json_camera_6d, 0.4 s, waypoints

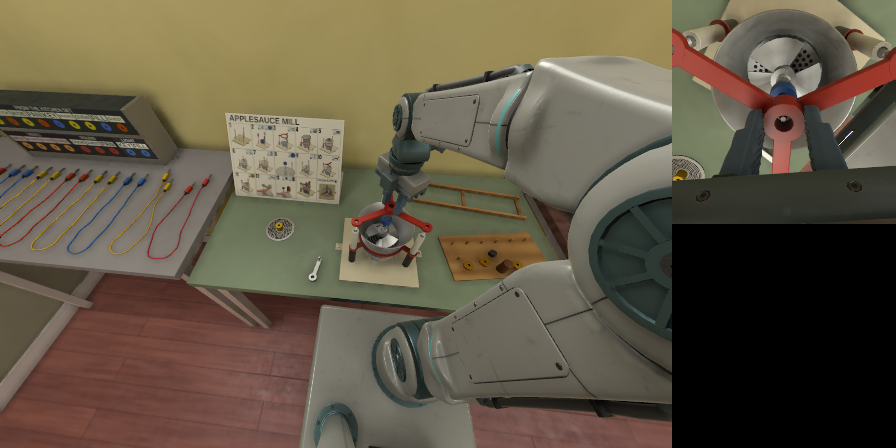R 139 -48 554, 0 59 81, 54 68 -49, 31. Base. Camera 652, 0 -59 -81
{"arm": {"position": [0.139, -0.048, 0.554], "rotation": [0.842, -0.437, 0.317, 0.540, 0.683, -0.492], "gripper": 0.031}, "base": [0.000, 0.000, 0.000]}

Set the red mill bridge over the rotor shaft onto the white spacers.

{"arm": {"position": [0.139, -0.038, 0.566], "rotation": [0.842, -0.437, 0.317, 0.540, 0.683, -0.492], "gripper": 0.018}, "base": [0.000, 0.000, 0.000]}
